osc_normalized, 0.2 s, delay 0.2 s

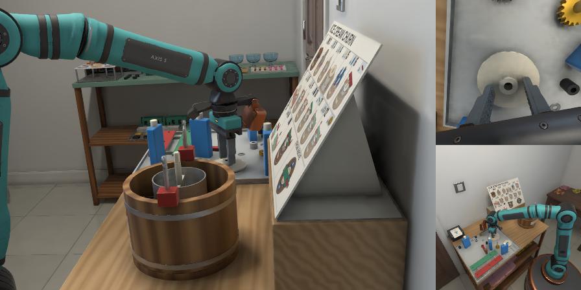R 480 502 840, 0 0 -100, -71 71 0, 46. Camera 930 -628 1284, -37 87 -32, 93 37 -7

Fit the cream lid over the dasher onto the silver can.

[0.000, 0.000, 0.000, 0.000, 0.000, 0.000, 0.17]
